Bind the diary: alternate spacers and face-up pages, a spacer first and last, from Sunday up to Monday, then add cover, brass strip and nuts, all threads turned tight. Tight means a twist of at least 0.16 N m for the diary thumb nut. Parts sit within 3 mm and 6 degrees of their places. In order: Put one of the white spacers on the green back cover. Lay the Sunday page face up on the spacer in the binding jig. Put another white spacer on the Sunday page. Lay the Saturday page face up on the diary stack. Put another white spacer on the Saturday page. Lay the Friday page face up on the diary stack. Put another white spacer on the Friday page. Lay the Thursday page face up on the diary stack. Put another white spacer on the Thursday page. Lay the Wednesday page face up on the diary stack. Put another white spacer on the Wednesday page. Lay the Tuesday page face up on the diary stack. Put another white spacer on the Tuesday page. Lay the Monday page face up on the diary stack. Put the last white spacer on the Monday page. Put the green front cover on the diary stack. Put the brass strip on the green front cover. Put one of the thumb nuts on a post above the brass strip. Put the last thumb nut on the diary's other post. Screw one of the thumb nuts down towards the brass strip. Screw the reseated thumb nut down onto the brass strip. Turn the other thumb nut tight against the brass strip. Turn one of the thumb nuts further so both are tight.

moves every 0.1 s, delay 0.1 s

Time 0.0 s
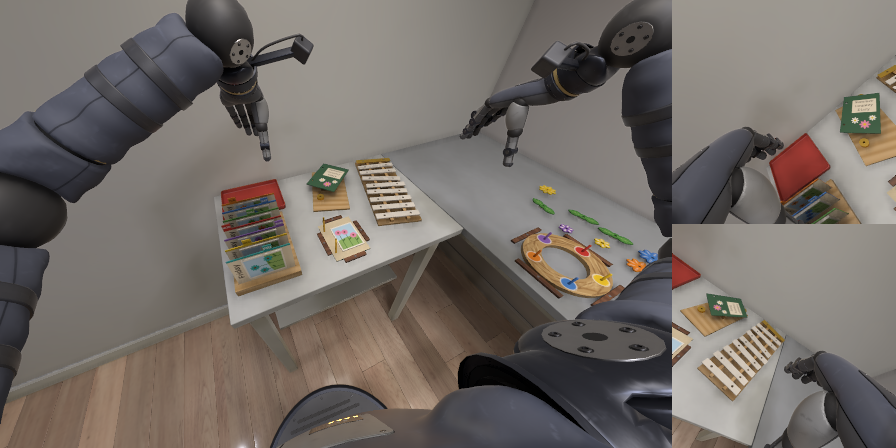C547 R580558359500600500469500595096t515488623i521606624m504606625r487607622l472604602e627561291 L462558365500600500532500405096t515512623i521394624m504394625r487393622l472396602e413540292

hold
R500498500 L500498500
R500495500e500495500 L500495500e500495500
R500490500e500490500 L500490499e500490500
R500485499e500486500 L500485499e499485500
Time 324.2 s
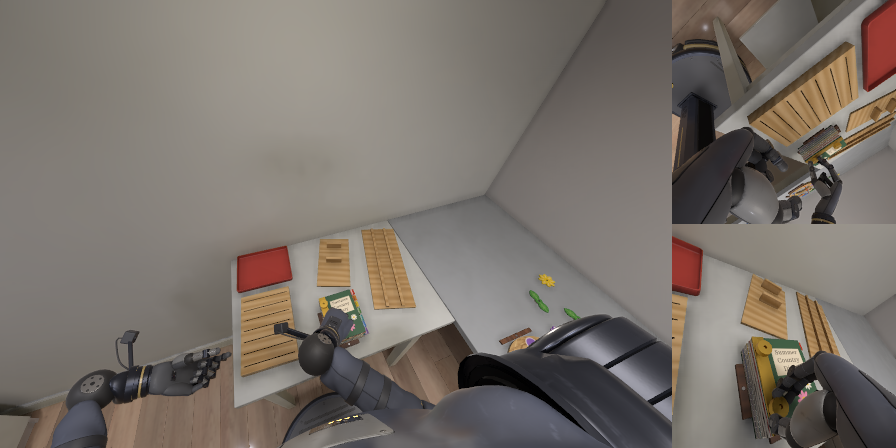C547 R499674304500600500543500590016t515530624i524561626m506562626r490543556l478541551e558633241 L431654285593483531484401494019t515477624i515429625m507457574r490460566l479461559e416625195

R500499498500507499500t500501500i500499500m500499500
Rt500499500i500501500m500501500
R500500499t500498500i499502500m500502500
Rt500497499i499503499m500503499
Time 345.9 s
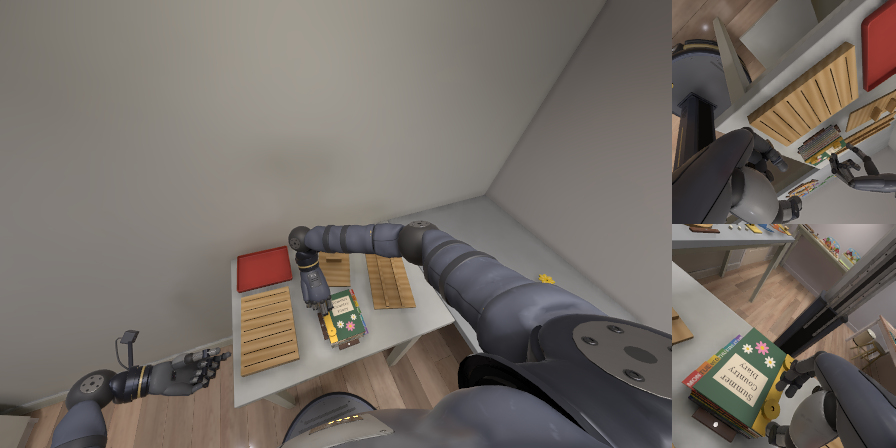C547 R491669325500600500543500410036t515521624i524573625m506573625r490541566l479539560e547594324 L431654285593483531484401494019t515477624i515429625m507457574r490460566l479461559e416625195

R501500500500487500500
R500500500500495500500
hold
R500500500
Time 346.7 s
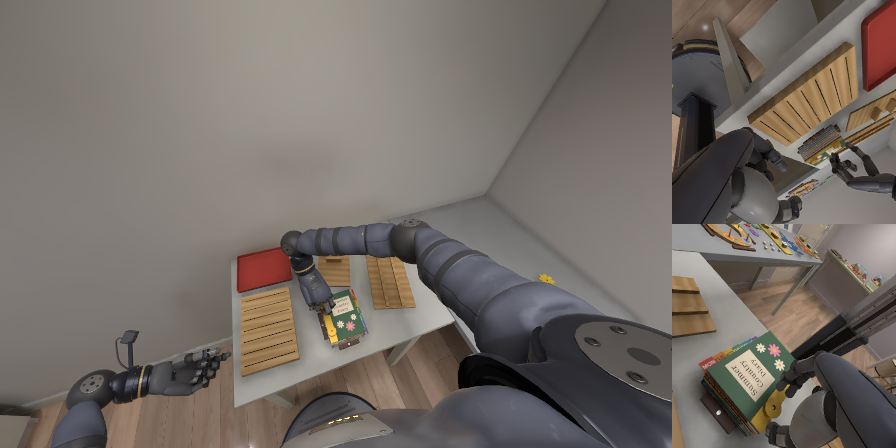C547 R491670325500600500558500418036t515521624i524573625m506573625r490541566l479539560e542593324 L431654285593483531484401494019t515477624i515429625m507457574r490460566l479461559e416625195

R500512499
R500508499
Rt500502500i500498500m500498500
Rt500505500i500495500m500495500
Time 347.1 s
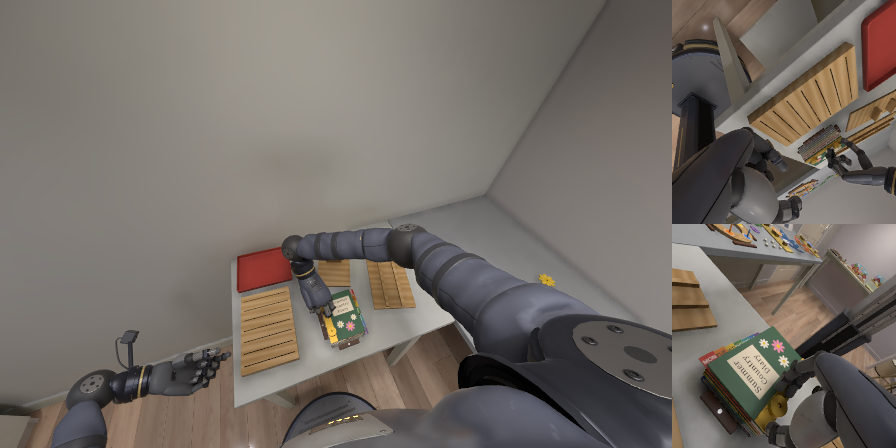C547 R491674325500600500558500418036t515521624i524573625m506573625r490541566l479539560e541595323 L431654285593483531484401494019t515477624i515429625m507457574r490460566l479461559e416625195

R500500500t500505500i500495500
Rt500505500i500495500m500495500
Rt500504500i500495500m500495500
Rt500504500i500495500m500495500
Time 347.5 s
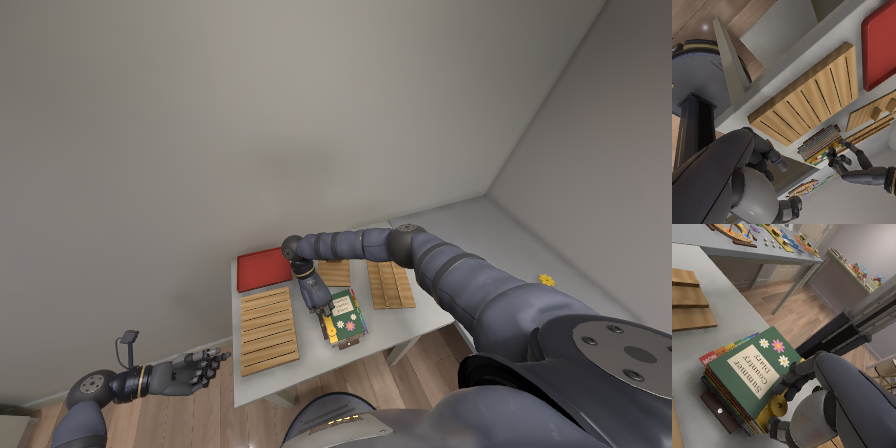C547 R491674325500600500558500418024t515527624i524566625m506566625r490541566l479539560e541595323 L431654285593483531484401494019t515477624i515429625m507457574r490460566l479461559e415625195

Rt500504500i500499500m500495500
Rt500499500m500495500
Rt500499500m500495500
Rt501508498i499495499m500498499
Rt501516496i499491498m500495497r500500497l500500497
Rt501514496i499492498l501500497
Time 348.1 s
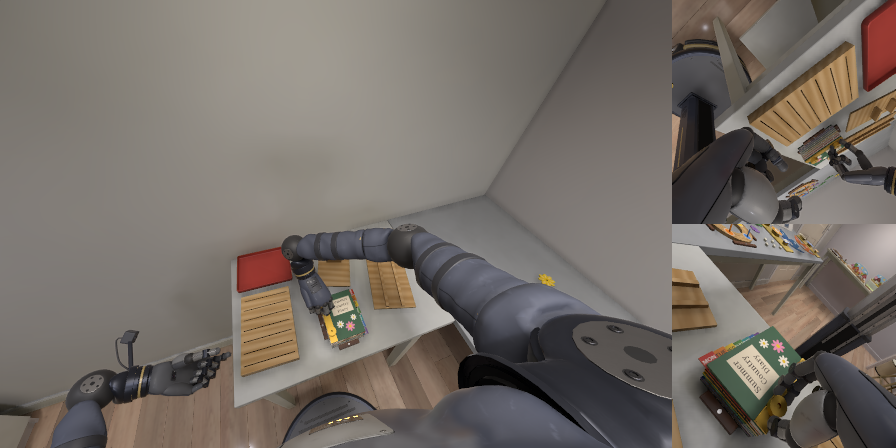C547 R491674325500600500558500418019t515528625i524565626m506561626r490541566l479539560e541595323 L431654285593483531484401494019t515477624i515429625m507457574r490460566l479461559e415625195

Rt501515496i499492498m500493497r500500497
R500500500500504500500r500500497l501501498
R501500500500509500500i499491497l501500498
R501500500500517500500t502515495r500500497l500500498
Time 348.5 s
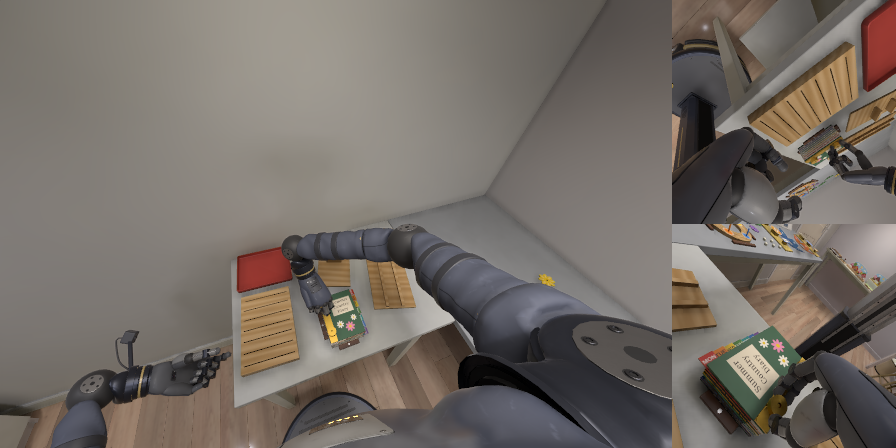C547 R491674325500600500556500417017t515530624i524564626m506561625r490541562l479540556e541595323 L431654285593483531484402494019t515477624i515429625m507457574r490460566l479461559e416625195

R501500500500525500500t503516495r500500497l500500498
R501500500500531500500m500493497l500500498
R501500499500533500500t504517495i498491498r500501497l500501498e526503500
R501500499500534500500t504519494i498490497m499491496l500501498
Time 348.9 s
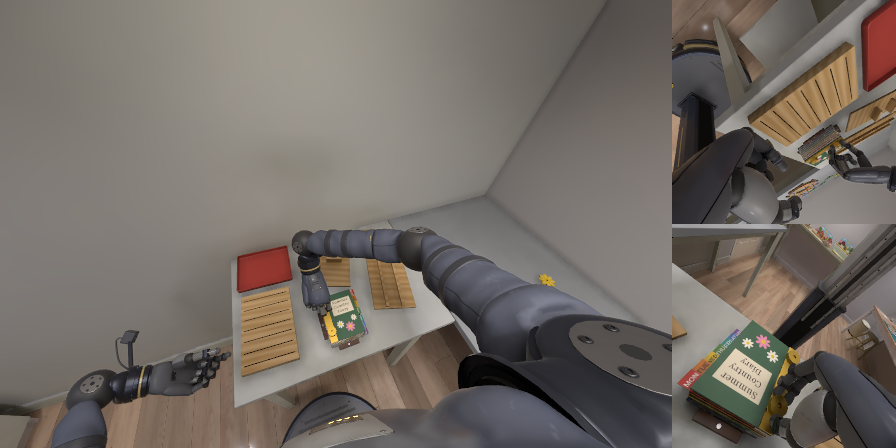C547 R491674325501600500525500403017t514530624i524563625m506561625r490540559l479540553e548597322 L431654285593483531484402494019t515477624i515429625m507457574r490460566l479461559e416625195

R501500499500534500500t504522493i498489497
R501500498500534501500r499501499l500501499
R501500498500534501500
R501500498500534500500r499501499
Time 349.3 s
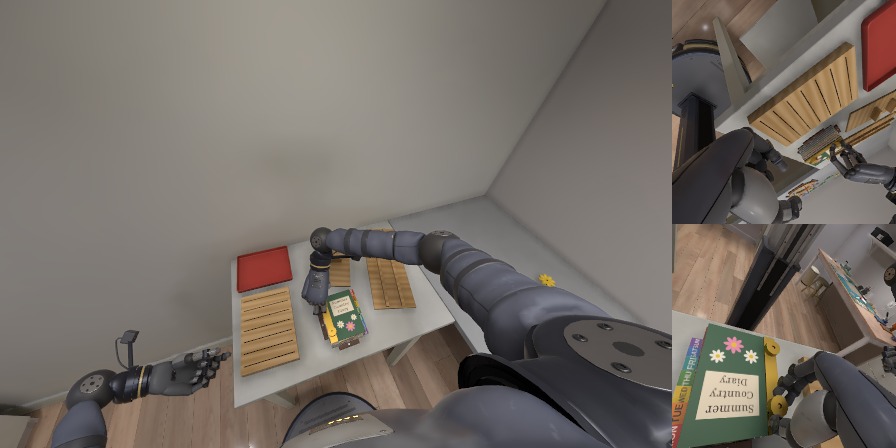C547 R491674325501600500475500403016t513530624i524563626m505560625r490542557l478541551e560599321 L431654285593483531484402494019t515477624i515429625m507457574r490460566l479461559e416625195

R500500497500534500500e532502491
R500500497500534500500t506522492r500501499
R500500497500534500500
R500500497501534501500
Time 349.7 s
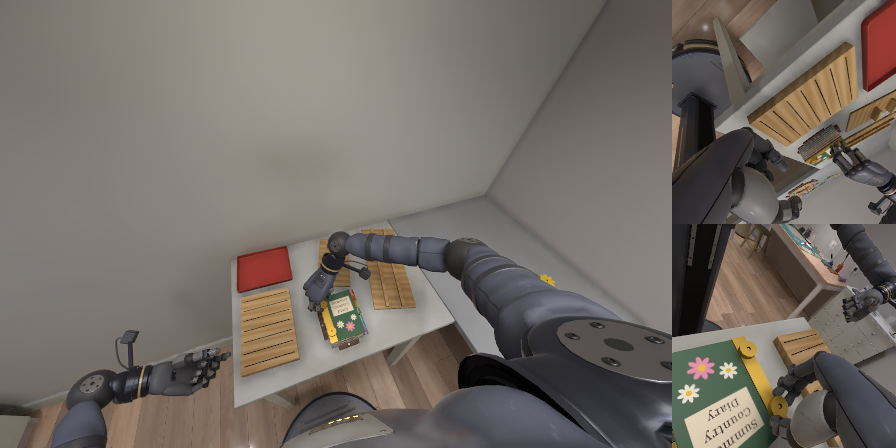C547 R491674325501600500431501428016t513530624i524563626m505560625r490542556l478542551e574600317 L431654285593483531484401494019t515477624i515429625m507457574r490460566l479461559e416625195

R500500496501534501500
R500500496500533500500
R500500496500531500500
R499500496500525500500
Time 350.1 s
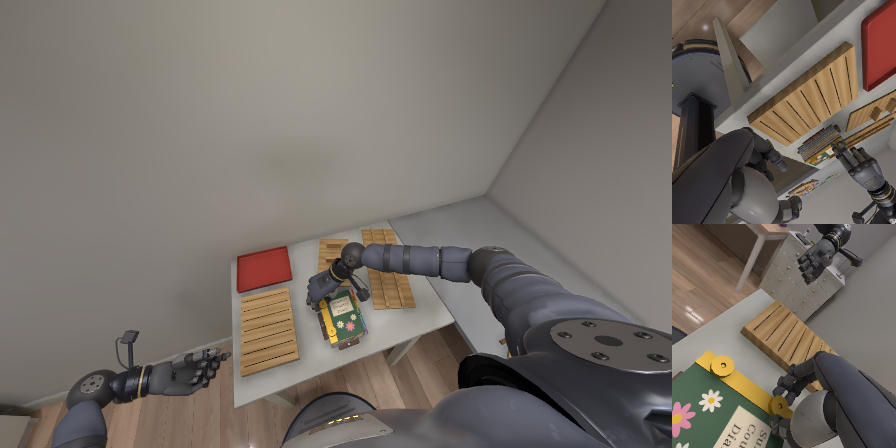C547 R491674325501600500405501470016t513530624i524563626m505560625r490543556l478542551e584601312 L431654285593483531484401494019t515477624i515429625m507457574r490460566l479461559e415625195

R499500496500518501500t506520494m500493497
R499500496500511501500t503509498i499496499m500497499
Rt500499500i500501500m500501500
Rt500498500i500502500m500501500
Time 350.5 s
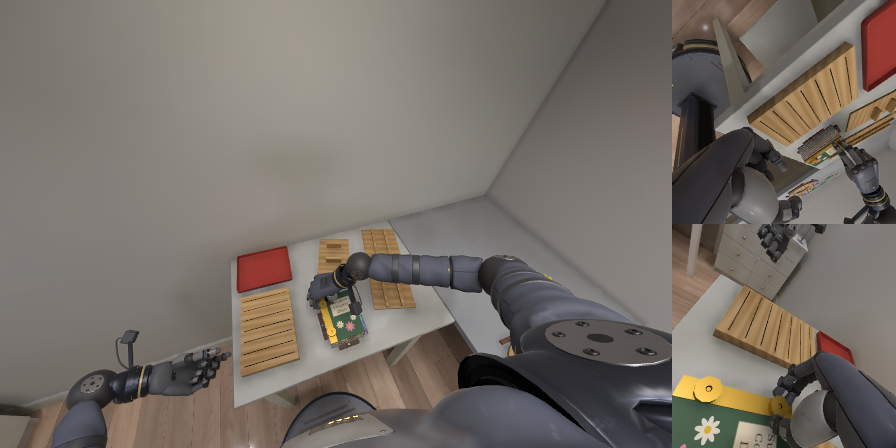C547 R491674325500600500400500498017t513530624i524563626m505561625r490543556l478542551e588603308 L431654285593483531484401494019t515477624i515429625m507457574r490460566l479461559e415625195

Rt501498500i500503500m500502500
Rt501497500i500504500m500504500
Rt502493500i500508500m500510500r500499502l500499501
Rt502493500m501510500r500498506l501498505
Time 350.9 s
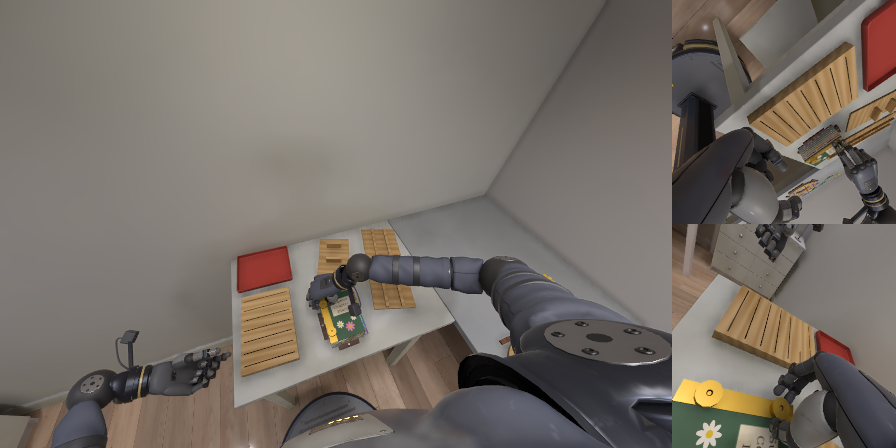C547 R491674324500600500400500499024t513526624i524566626m505564625r490543556l478542551e589603308 L431654285593483531484401494019t515477624i515429625m507457574r490460566l479461559e415625195

Rt502497500i500504500m501506500r500500505l500499504
Rm501501500r500499503l500499503
Rr500500502l500500502
Rr500500502
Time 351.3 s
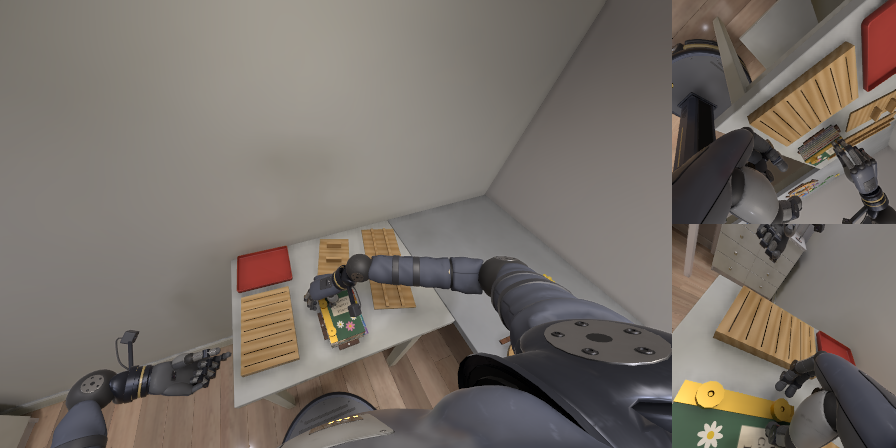C547 R491674324500600500400500499036t515521624i524573626m506573625r490541562l478540556e589603308 L431654285593483531484401494019t515477624i515429625m507457574r490460566l479461559e415625195

Rr500500503l501500502
hold
Rr500500502l500500502
R500499500r500500502
R500494500r500499501l500500501
R500487500r500499501e503493505
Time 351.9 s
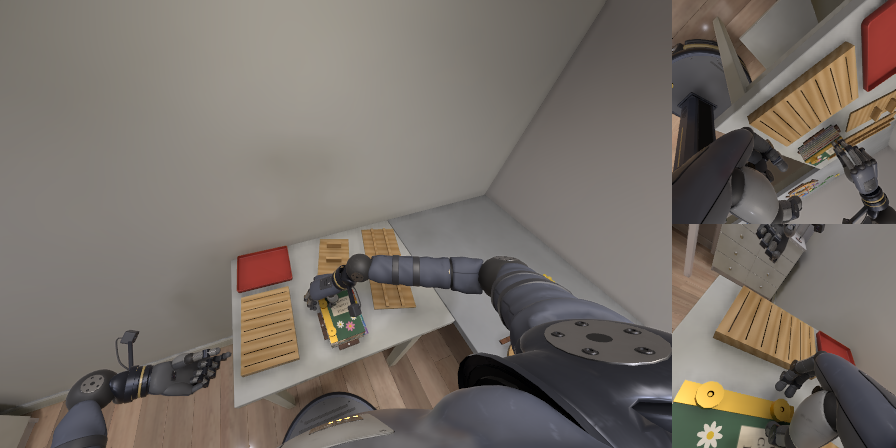C547 R491674324500600500400500499036t515521624i524573626m506572625r490541566l478540559e589603308 L431654285593483531484401494019t515477624i515429625m507457574r490460566l479461559e415625195

R500487500500492499500
R501492500500482499500
R500496500500472500500
R500499501499464500500
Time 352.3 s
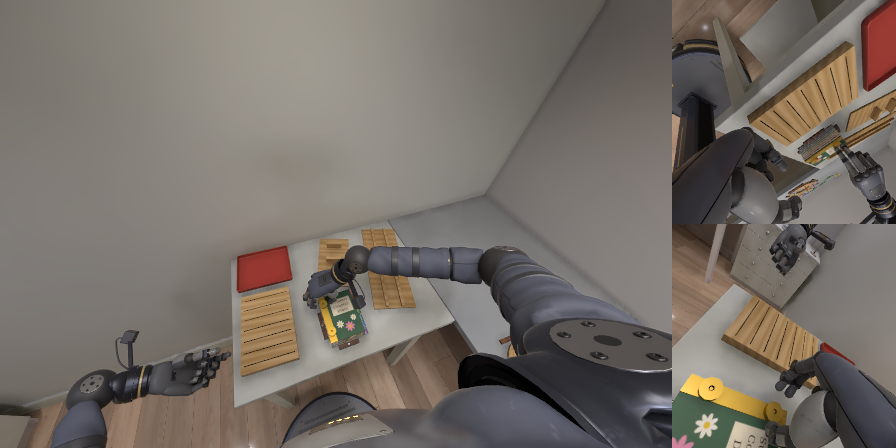C547 R491669324501600501402501481036t515521624i524573626m506572625r490540566l478540559e588599312 L431654285593483531484401494019t515477624i515429625m507457574r490460566l479461559e415625195

R500500501499460500500
R500500500500460500500
R500499500500460500500
R500499501500460500500
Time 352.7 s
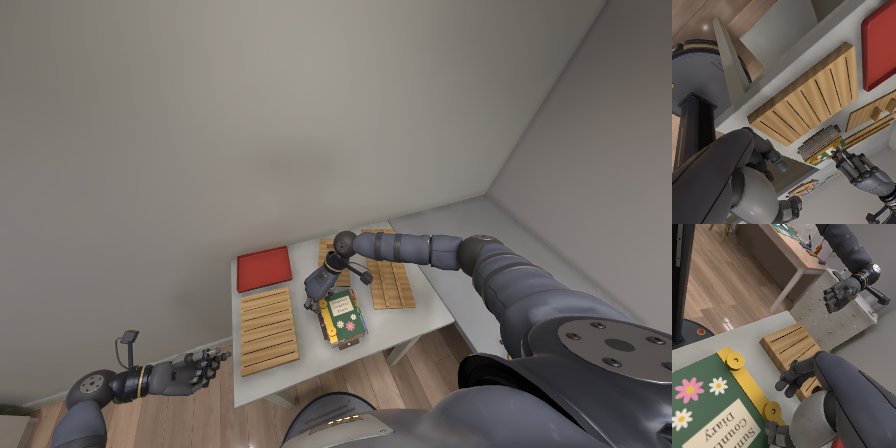C547 R491669324500600500428501431036t515521624i524573626m506572625r490540566l478540559e578598317 L431654285593483531484401494019t515477624i515429625m507457574r490460566l479461559e415625195

R500500501500461500500
R500500501500463500500
R500500500500470500500
R500500500500478499500
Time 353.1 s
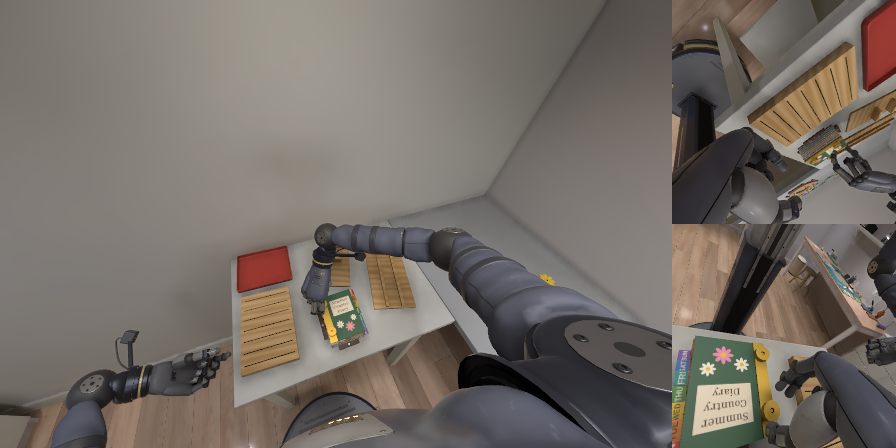C547 R491669325500600500476500403036t515521624i524573626m506572625r490540566l478540559e564597322 L431654285593483531484401494019t515477624i515429625m507457574r490460566l479461559e416625195

R500500500500488499500
R500500500500496500500
hold
R500500500500500500500
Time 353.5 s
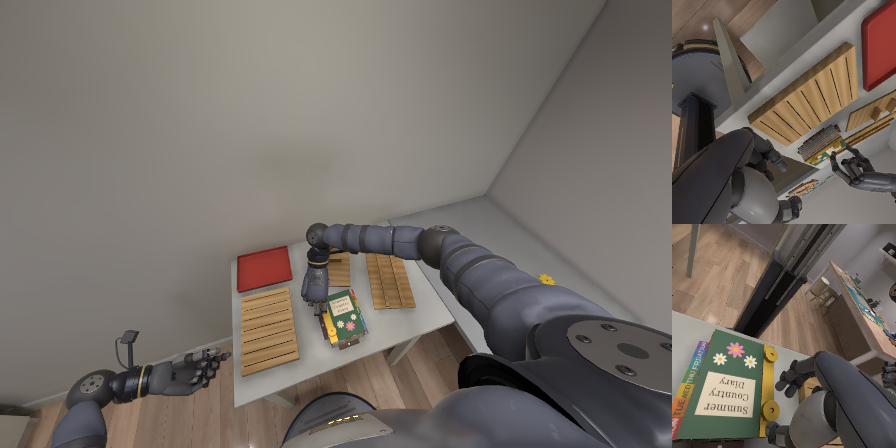C547 R491669325500600500491500400036t515521624i524573626m506572625r490540566l478540559e558596323 L431654285593483531484401494019t515477624i515429625m507457574r490460566l479461559e416625195

hold
R500503500
R500508500
R500511500
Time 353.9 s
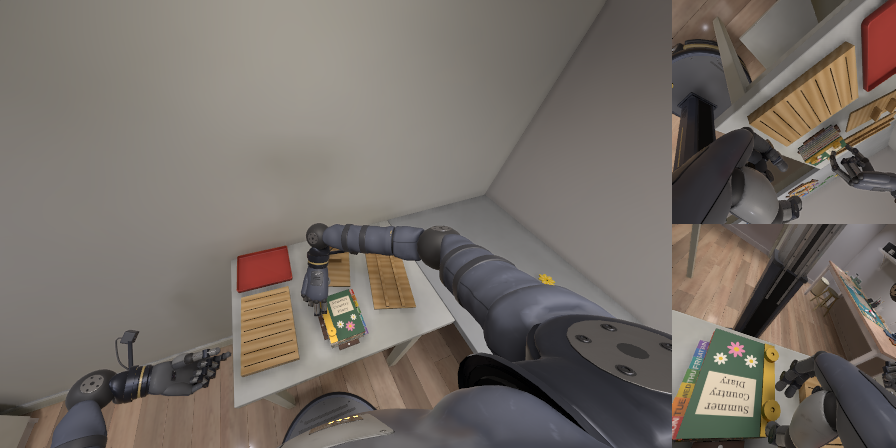C547 R491670325500600500491500400036t515521624i524573626m506572625r490540566l478540559e558596323 L431654285593483531484401494019t515477624i515429625m507457574r490460566l479461559e416625195

R500512500
R500509500e497500500
Rt500502500i500497500m500498500
Rt500505500i500494500m500495500
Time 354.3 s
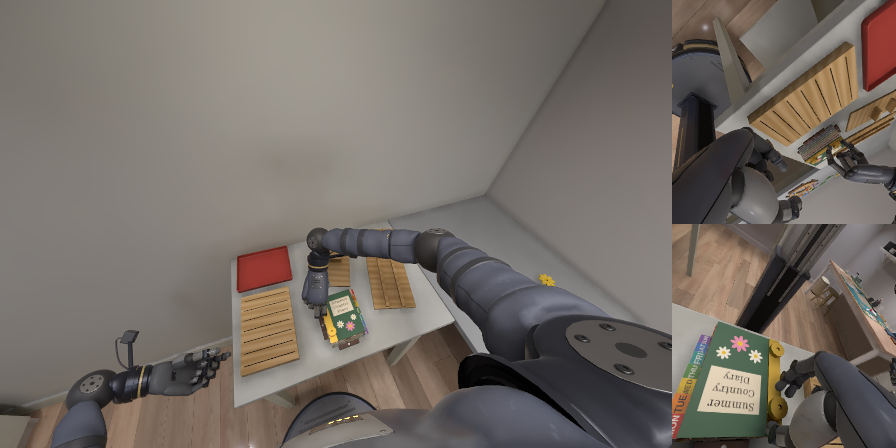C547 R491674325501600500491500400036t515521624i524573626m506572625r490540566l478540559e556598322 L431654285593483531484401494019t515477624i515429625m507457574r490460566l479461559e415625195

Ri500494500m500495500
Rt500504500i500493500m500495500
Rt500504500i500493500m500495500
Rt500504500i500493500m500495500
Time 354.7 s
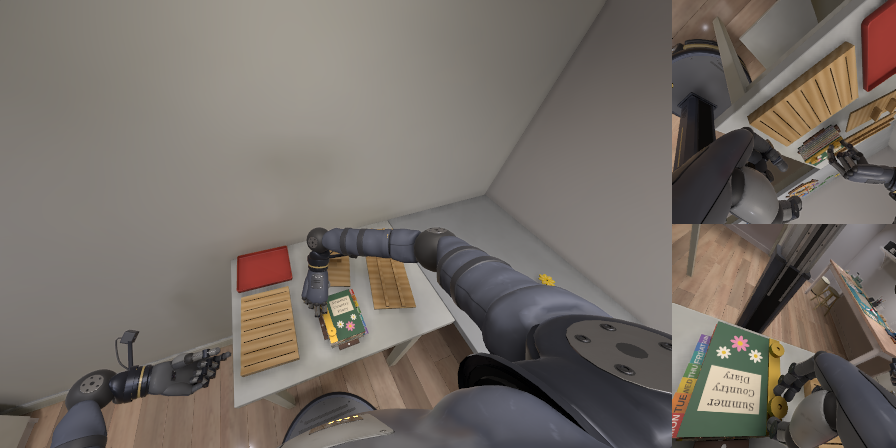C547 R491674325500600500491500400024t515526624i524564626m506566625r490540566l478540559e556597322 L431654285593483531484401494019t515477624i515429625m507457574r490460566l479461559e415625195

Rt500499500m500495500
Ri499499499m500495500
Ri499499499m500495500
Rt500505499i499495499m500499499
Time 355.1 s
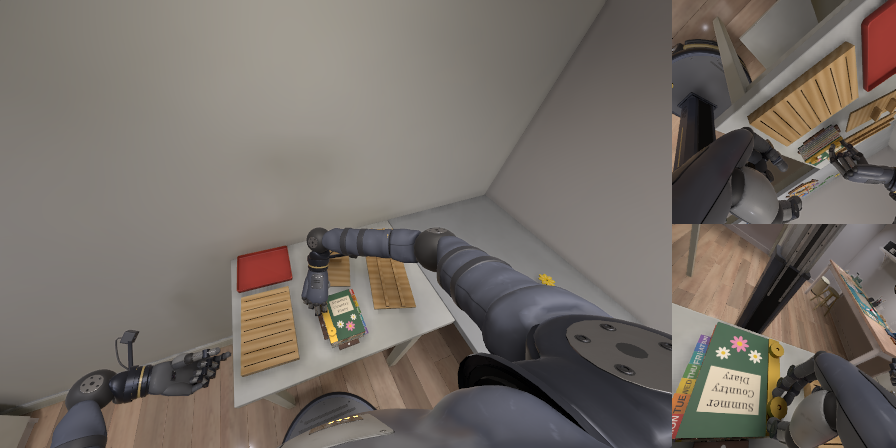C547 R491674325500600500491500400021t515526625i524562626m506561626r490540566l478540559e556597322 L431654285593483531484402494019t515477624i515429625m507457574r490460566l479461559e415625195

Rt501518495i499488497m499493496r500500498l501500499
Rt502526492i498485495m499489494r500500497l501500497
Rt503525492i497485495r500500497
R500500500500511500500t503525492i497484494m500489495r500500497l501500498
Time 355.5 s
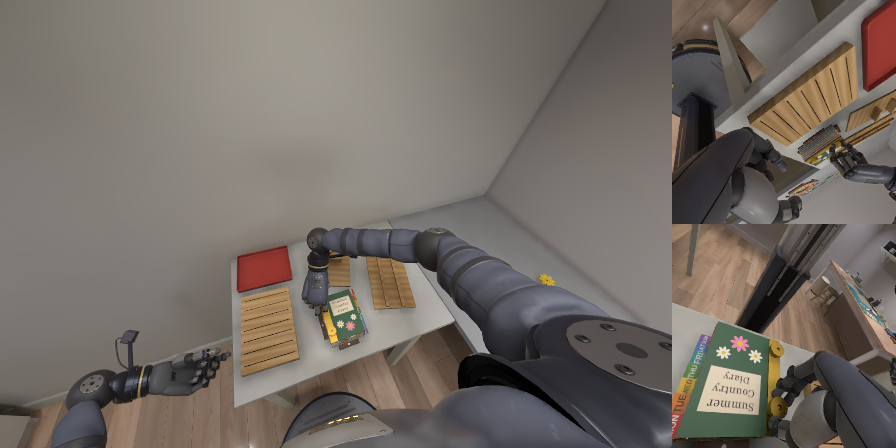C547 R491674325500600500491500400016t514528624i525560626m506559625r490540564l479540557e556597322 L431654285593483531484401494019t515477624i515429625m507457574r490460566l479461559e416625195

R500500500500526500500t504525491i497484494r500500497l501500498
R501500499500535500500t504526491r500500497l500500498
R501500499500538500500t506527490r500500497l500500498
R501500499500538500500t507530488i496483493m499487493r500501497l500500498
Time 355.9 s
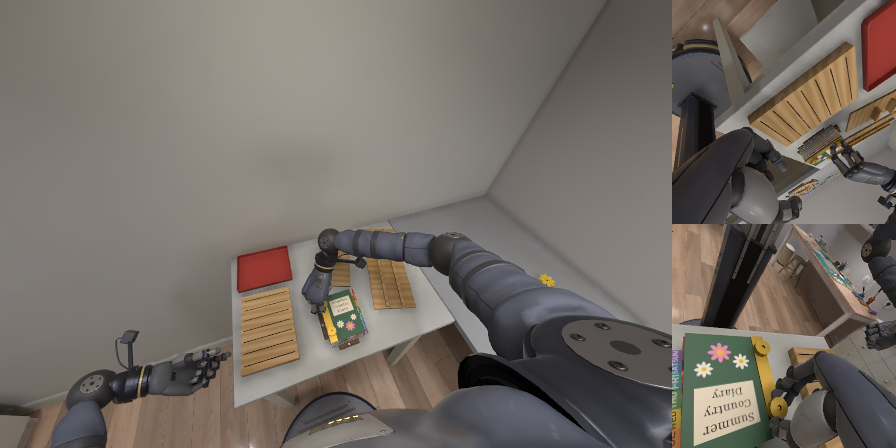C547 R491674325501600500454500411016t513528624i525559626m507559625r490540560l479540554e564599320 L431654285593483531484402494019t515477624i515429625m507457574r490460566l479461559e416625195

R501500499501538500500t508533486i495481492m498485493l500501498e535500490
R501500498501538501500r500501498l500501498
R501500498500537501500
R500500498500537500500t508533486m500486493r500501499l500501499
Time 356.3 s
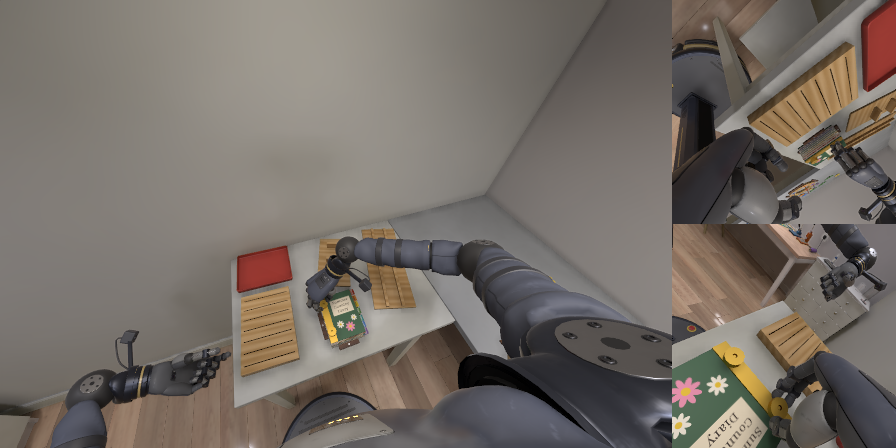C547 R491674325500600500414501449015t513529624i524560626m505558625r490541557l478541552e579600316 L431654285593483531484402494019t515477624i515429625m507457574r490460566l479461559e416625195

R500500497500537500500
R500500497500527500500
R500500497500512500500r499501499
hold
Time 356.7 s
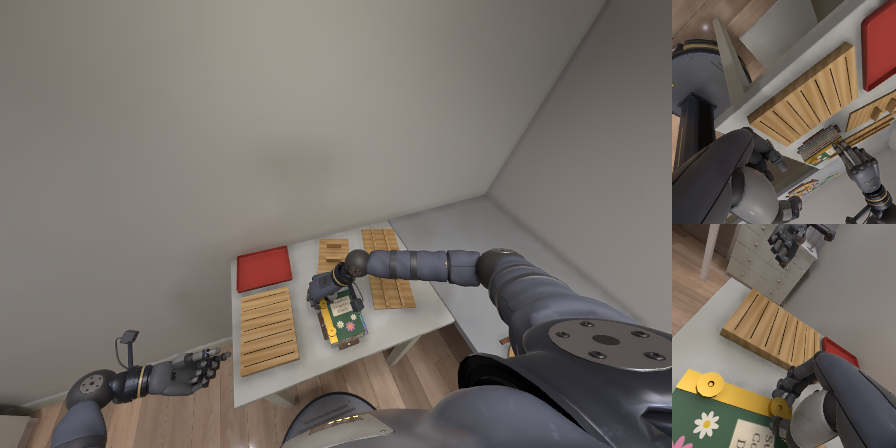C547 R491674325500600500400500491015t513529624i524560626m505559625r490542557l478542551e587601311 L431654285593483531484401494019t515477624i515429625m507457574r490460566l479461559e415625195

hold
R500500497t506523493i498486495m500491496
Rt501505499i499497499m500498499
Rt500499500i500501500m500501500
Rt500498500i499502500m500502500
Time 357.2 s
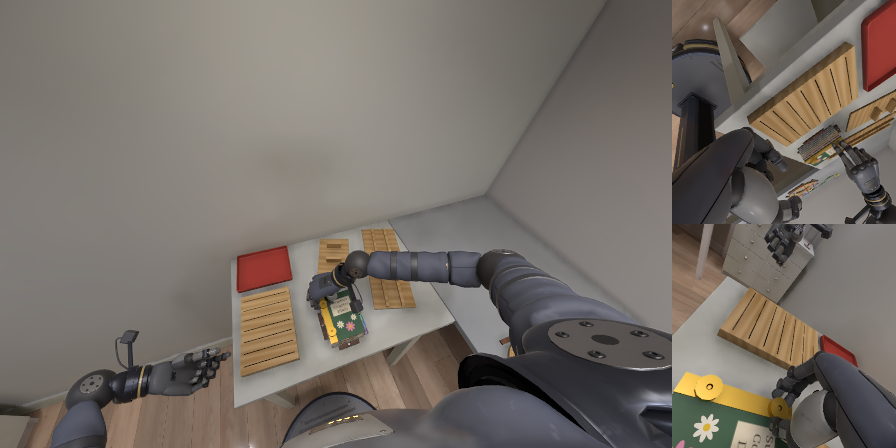C547 R491674325500600500400500492018t513527624i524561626m505560625r490542556l478542551e588601310 L431654285593483531484401494019t515477624i515429625m507457574r490460566l479461559e415625195

Rt501497500i500503500m500503500
Rt501496500i500506500m500505500r500499501l500500501
Rt502492499i500511499m501512499r500499504l501498503
Rt502496500i500508499m501510500l501497503
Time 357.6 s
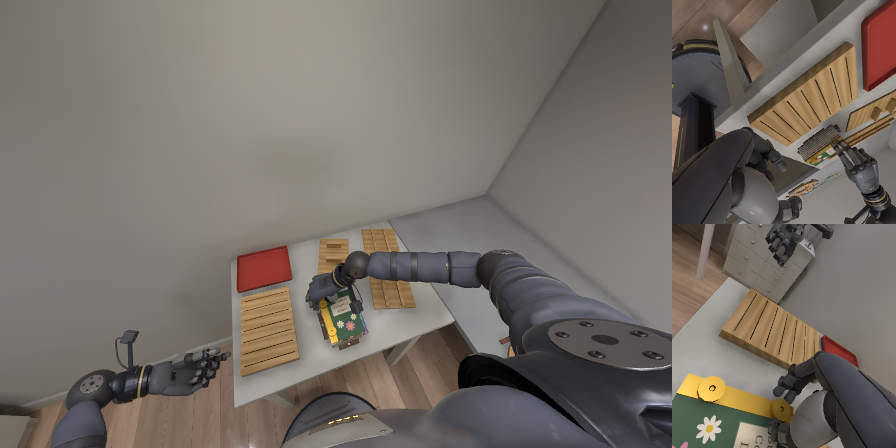C547 R491674324501600500400501492027t513523624i524566626m505565625r490542557l478541552e588601310 L431654285593483531484401494019t515477624i515429625m507457574r490460566l479461559e415625195

Rt501499500m501505500r500499507l500499502
Rl501498503
Rr500500504l501500505
Rr500500502
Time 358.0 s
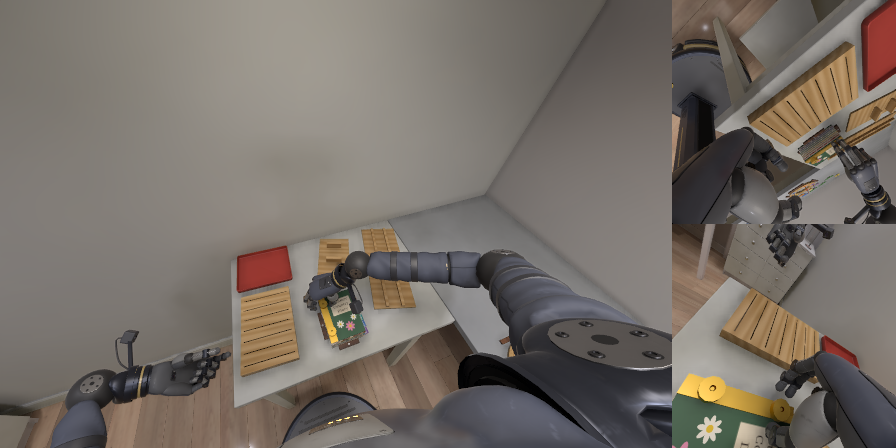C547 R491674324501600500400501491037t515520624i524572625m506572625r490540564l479538556e588601310 L431654285593483531484401494019t515477624i515429625m507457574r490460566l479461559e415625195

hold
Rl500500501
hold
R500498500
R500492500
R500487500500498500500
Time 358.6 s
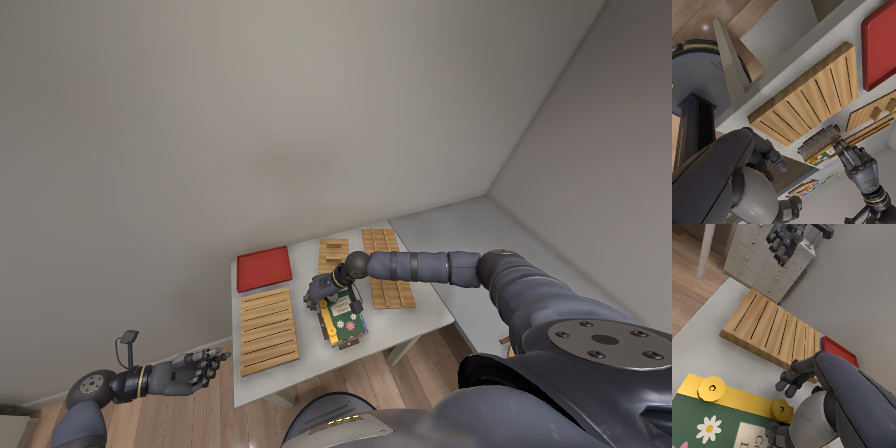C547 R491674324501600500400501491037t515521624i524572625m506572625r490540566l479539559e587601310 L431654285593483531484401494019t515477624i515429625m507457574r490460566l479461559e415625195

R500488500500490500500
R500493500500480500500
R500497501500471500500
R500499501499466500500
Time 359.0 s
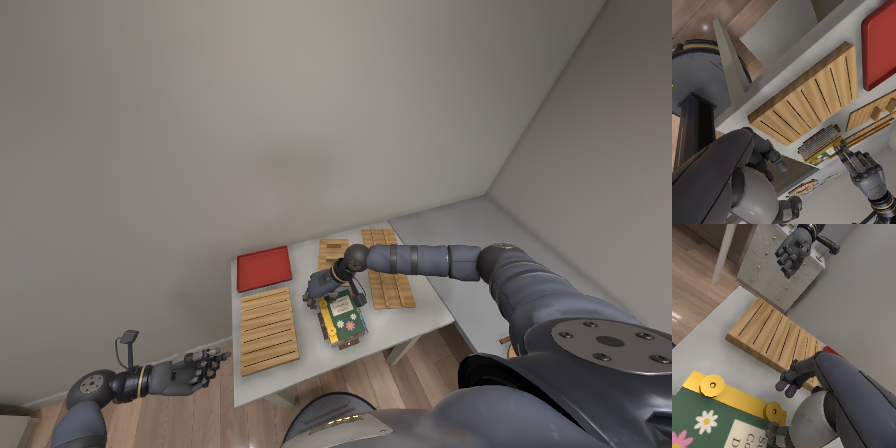C547 R491669324501600500403501477037t515521624i524572625m506572625r490540566l479539559e587598313 L431654285593483531484401494019t515477624i515429625m507457574r490460566l479461559e415625195

R500500501499463500500
R500500501500463500500
R500499501500465500500
R500500501500469500500e473496510
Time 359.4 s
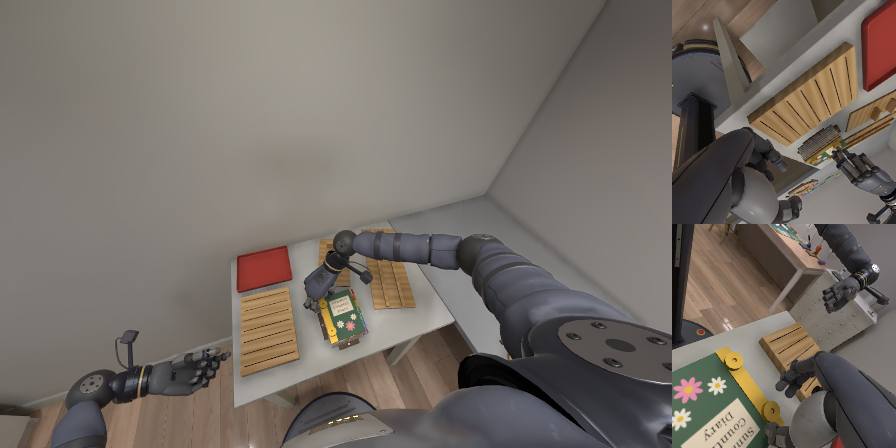C547 R491669325500600500427500431037t515521624i524572625m506572625r490540566l479539559e576597318 L431654285593483531484401494019t515477624i515429625m507457574r490460566l479461559e415625195

R500500501500477500500
R500500500500485500500
R501500500500493500500
hold
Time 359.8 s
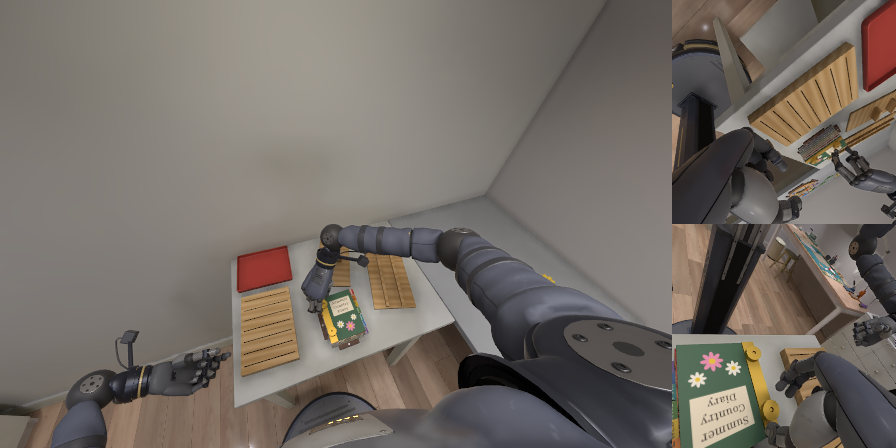C547 R491669325500600500456500410037t515521624i524572625m506572625r490540566l479539559e567596321 L431654285593483531484401494019t515477624i515429625m507457574r490460566l479461559e416625195

hold
hold
R500505500
R500510499
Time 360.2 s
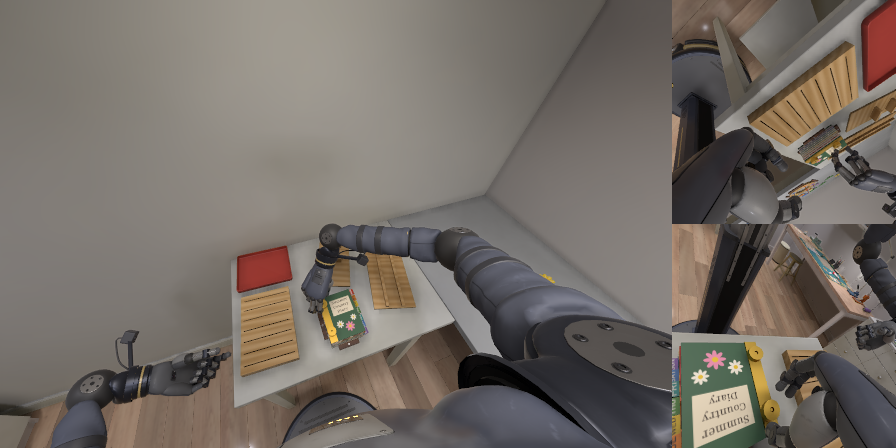C547 R491669325500600500458500409037t515521624i524572625m506572625r490540566l479539559e567596322 L431654285593483531484401494019t515477624i515429625m507457574r490460566l479461559e415625195

R500512499
R500511499
R500507499
Rt500504500i500496500m500496500
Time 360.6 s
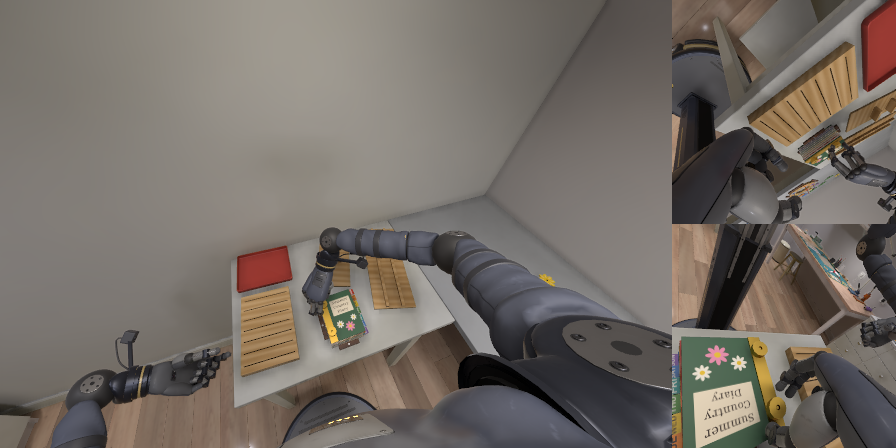C547 R491674325500600500457500410037t515521624i524572625m506572625r490540566l479539559e566598320 L431654285593483531484401494019t515477624i515429625m507457574r490460566l479461559e415625195

Rt500505500m500495500
Ri500496500m500495500
Rt500504500i500496500m500495500
Rt500504500i500496500m500495500
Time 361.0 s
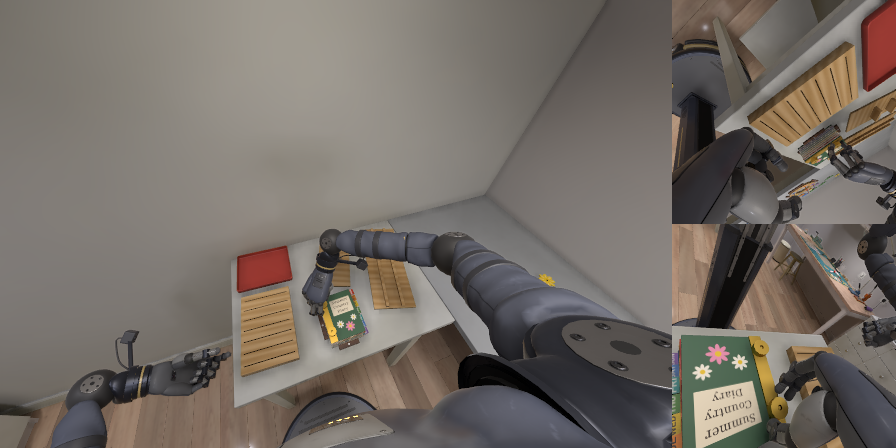C547 R491674325500600500457500410028t515525624i524568625m506568625r490540566l479539559e565599320 L431654285593483531484401494019t515477624i515429625m507457574r490460566l479461559e415625195

Ri500496500m500495500
Rt500499500i500496500m500495500
Ri500496500m500498500
Ri500495500m500501500
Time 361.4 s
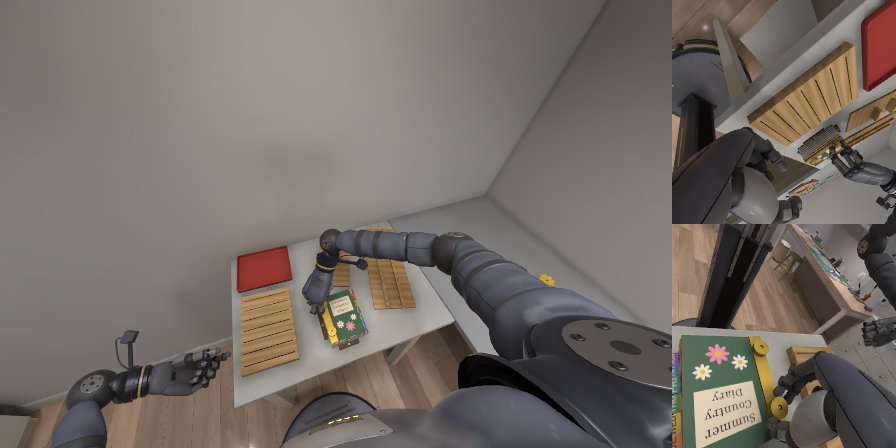C547 R491674325500600500457500410021t515526624i524563625m506562626r490540566l479539559e565599320 L431654285593483531484401494019t515477624i515429625m507457574r490460566l479461559e415625195

Ri500495500
Rt501513497i499495498m500494497r500500499l500500499
Rt502524493i498491496m500488495r500500497l501500497
R500500501500502500500t502517496i498494498m500492498
R500500500500513500500t502518495i498492497m499492497r500500497l501501497
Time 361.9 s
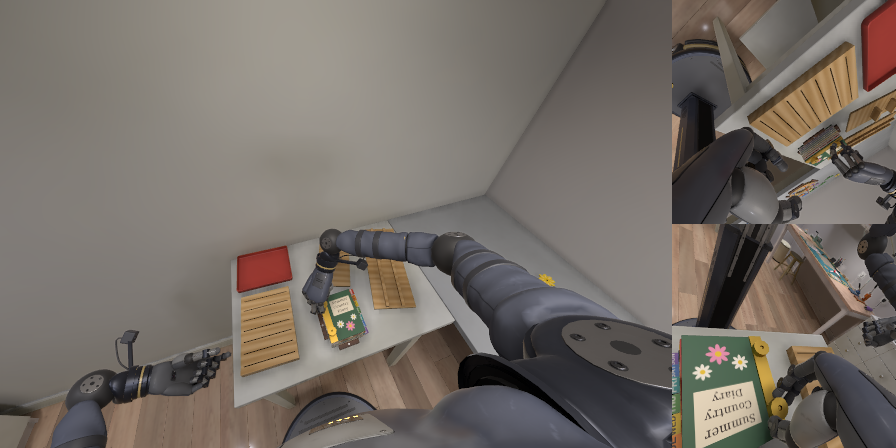C547 R491674325500600500457500410017t515528624i524561625m506560625r490540564l479539557e565599320 L431654285593483531484401494019t515477624i515429625m507457574r490460566l479461559e415625195

R500500499500524500500t502521493i498490496m499490496r500500497
R500500499500530500500t503522492i498489495m499489495l500500498e527500493
R500500499500531500500i498490496r500500497l500500498
R500500499500531500500l500500498
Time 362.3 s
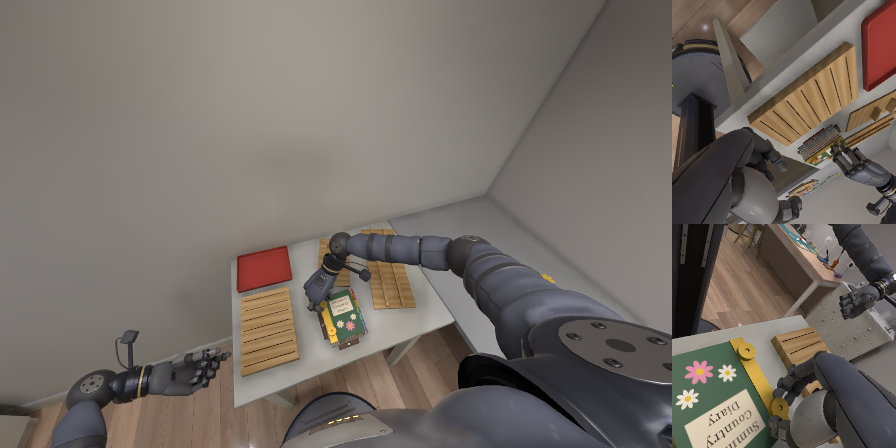C547 R491674325501600500429500430016t514529624i524560625m505560625r490540561l479539555e573599318 L431654285593483531484401494019t515477624i515429625m507457574r490460566l479461559e415625195

R500499499500531500500t504523492i498489496m500489495r500501497l500501498
R500499498500531500500t504527490i498487495m500487494l500501498
R500499498501531500500t505530488i498486494m500486493r500501498
R500500499501531500500t505531488i498485495m500485493r500501499l500501499
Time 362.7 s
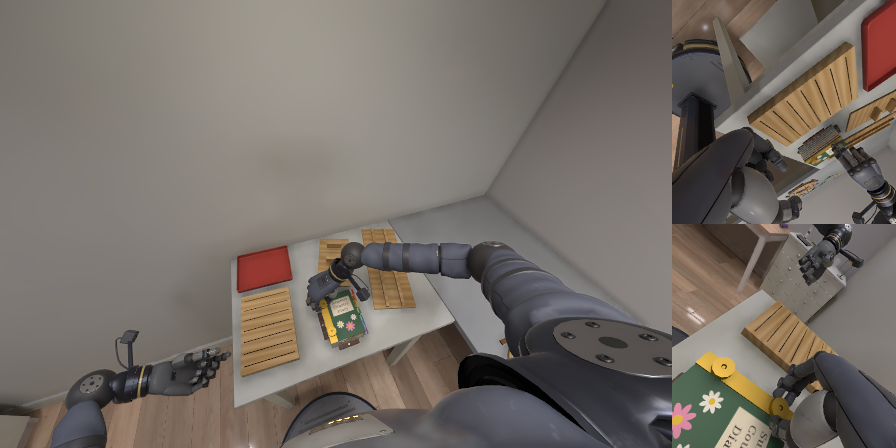C547 R491674325501600500405501469016t513529624i524560625m505560625r490541557l478541552e583599314 L431654285593483531484402494019t515477624i515429625m507457574r490460566l479461559e415625195

R499500499500529501500
R499499499500518501500r500501499l500501499
R500499498500507500500
Rt508531487r499501499
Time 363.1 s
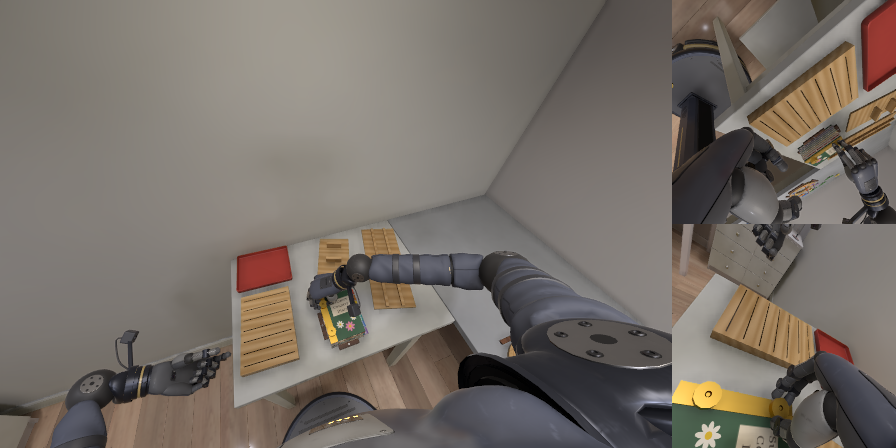C547 R491674325500600500400500502015t512529624i525559625m506560625r490542556l478542551e588601309 L431654285593483531484401494019t515477624i515429625m507457574r490460566l479461559e415625195

hold
Rt507524492i497490496m500488495r500501500
Rt502508498i499496499m500496498r501500500
Rt499499500i500501500m500501500
Rt499498500i500502500m500502500
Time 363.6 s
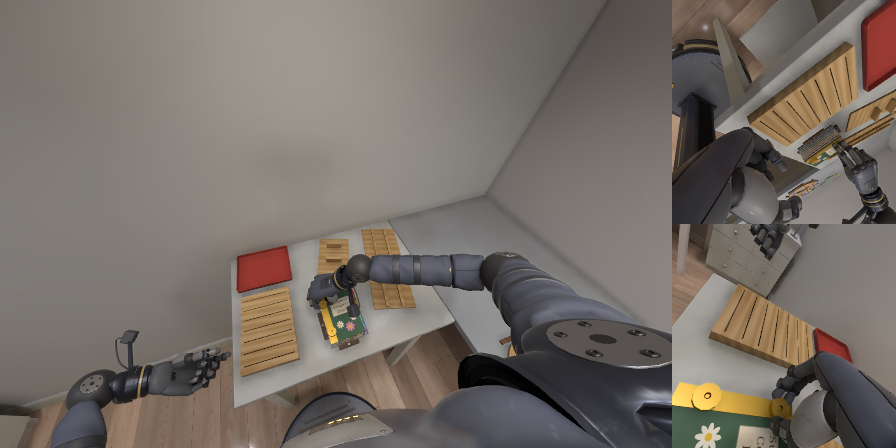C547 R491674324500600500400500502017t512529624i524560625m506561625r490543556l478542551e589601309 L431654285593483531484401494019t515477624i515429625m507457574r490460566l479461559e415625195

Rt500497500i500503500m500503500
Rt501497500i500504500m500503500
R500500500t502493500i500510500m500510500r500498504l500498504
Rt503496500m500508500r499499504l500499503
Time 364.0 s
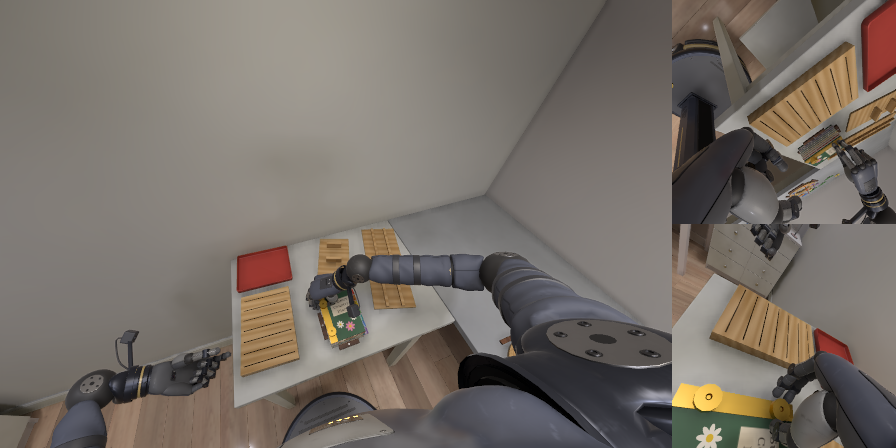C547 R491674324500600500400500502024t511525624i525563625m506565625r491542556l478542551e589601309 L431654285593483531484401494019t515477624i515429625m507457574r490460566l479461559e415625195

Ri499506500r499499507l501498505
Rl501499503
Rr500499505l500500502
Rr500500502l500500502
